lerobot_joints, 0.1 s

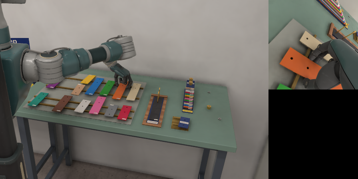R joints 93 51 -117 80 -112 91 -46, 558 -410 19, 0 -1 -100, -18 -98 1, 42, tips 15 17 125, 23 74 126, 6 74 126, -10 40 66, -22 39 60. Torso joints 683. Base. Camera -862 -474 768, 88 0 -48, 2 -100 4
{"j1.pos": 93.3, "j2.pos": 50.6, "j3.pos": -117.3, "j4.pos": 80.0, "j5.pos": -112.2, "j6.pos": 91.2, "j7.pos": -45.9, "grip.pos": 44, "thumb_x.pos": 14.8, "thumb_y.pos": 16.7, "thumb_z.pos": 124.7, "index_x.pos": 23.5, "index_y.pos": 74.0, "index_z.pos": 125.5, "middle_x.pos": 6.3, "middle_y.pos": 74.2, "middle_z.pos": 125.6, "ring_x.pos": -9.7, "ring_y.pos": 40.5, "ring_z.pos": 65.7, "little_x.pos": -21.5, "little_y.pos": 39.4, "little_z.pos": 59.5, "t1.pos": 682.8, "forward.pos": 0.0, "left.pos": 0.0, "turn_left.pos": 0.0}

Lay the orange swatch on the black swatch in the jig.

{"j1.pos": 93.3, "j2.pos": 50.7, "j3.pos": -117.3, "j4.pos": 80.2, "j5.pos": -112.2, "j6.pos": 91.2, "j7.pos": -45.8, "grip.pos": 29, "thumb_x.pos": 15.3, "thumb_y.pos": 20.5, "thumb_z.pos": 124.2, "index_x.pos": 23.4, "index_y.pos": 73.4, "index_z.pos": 125.4, "middle_x.pos": 6.3, "middle_y.pos": 73.7, "middle_z.pos": 125.1, "ring_x.pos": -9.7, "ring_y.pos": 40.5, "ring_z.pos": 64.7, "little_x.pos": -21.0, "little_y.pos": 39.4, "little_z.pos": 58.6, "t1.pos": 682.8, "forward.pos": 0.0, "left.pos": -0.2, "turn_left.pos": 0.0}
